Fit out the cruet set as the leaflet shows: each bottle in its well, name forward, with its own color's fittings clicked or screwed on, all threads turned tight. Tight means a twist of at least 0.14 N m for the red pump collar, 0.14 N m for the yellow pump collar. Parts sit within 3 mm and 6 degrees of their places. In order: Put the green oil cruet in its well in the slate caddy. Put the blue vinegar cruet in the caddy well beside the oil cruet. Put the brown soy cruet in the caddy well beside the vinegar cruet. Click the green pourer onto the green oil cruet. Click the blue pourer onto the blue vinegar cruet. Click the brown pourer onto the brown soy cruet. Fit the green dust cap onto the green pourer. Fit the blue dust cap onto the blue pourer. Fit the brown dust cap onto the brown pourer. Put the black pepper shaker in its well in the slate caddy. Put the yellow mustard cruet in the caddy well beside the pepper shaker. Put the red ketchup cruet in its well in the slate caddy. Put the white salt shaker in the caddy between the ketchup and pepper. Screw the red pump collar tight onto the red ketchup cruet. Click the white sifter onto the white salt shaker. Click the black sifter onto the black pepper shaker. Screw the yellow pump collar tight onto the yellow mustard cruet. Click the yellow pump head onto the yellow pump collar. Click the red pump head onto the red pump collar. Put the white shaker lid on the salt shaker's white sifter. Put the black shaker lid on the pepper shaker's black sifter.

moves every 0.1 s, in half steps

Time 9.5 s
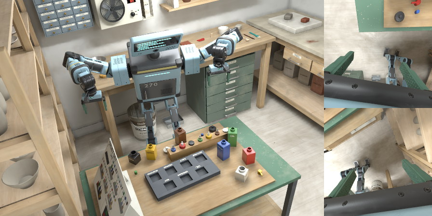C535 R371751608500600500401500486110e330693673 L562742645500600500401500485110e597695712

hold
R500490484496498499500
R499472461492494498500
R497454436488492499500
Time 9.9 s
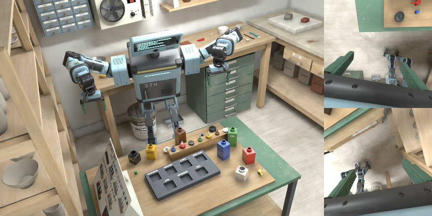C535 R371747602501600496401500483110e332691672 L562742645500600500401500486110e597695712

R497444417484490498500
R499438411483488496500
R497436409481488495500
R497436409481488495500
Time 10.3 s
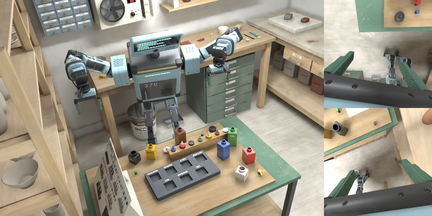C535 R371734583505599484403500475110e339686664 L562742645500600500401500486110e597694712

R497436409481488495500
R498436407481488495500
R498436407481488493500
R499436409481488493500
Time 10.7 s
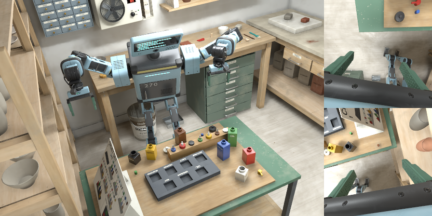C535 R370719563511595471406501465110e348684653 L562742645500600500401500486110e597694712

R499436411481488493500
R498446421483490494500
R499458438486494497500e546518447
R499474463492496498500e531516466
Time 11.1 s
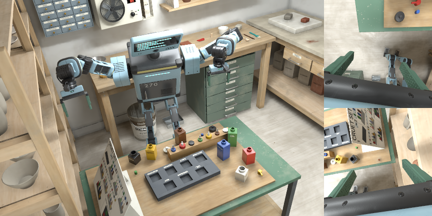C535 R370709547517591463409500459110e359686641 L562742645500600500401500486110e597695712

hold
R499498498498500500500
hold
hold
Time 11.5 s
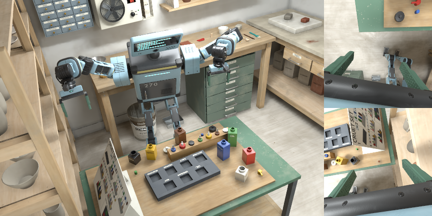C535 R370708547518591462409500459110e361687639 L562742645500600500401500486110e597694712

B501501502
B504505506
B507510512
B510515517
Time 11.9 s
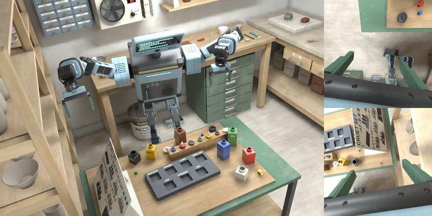C535 R377708543519591462410500456110e364687636 L566742646501600500401501483110e600694714

B514519523
B517523528
B520527533
B521531537
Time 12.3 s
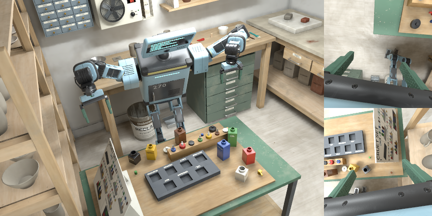C535 R405708530522591464414500449110e382687623 L584742650500600500403500474110e611695720

B523534541
B525536543
B526537544
B526538546
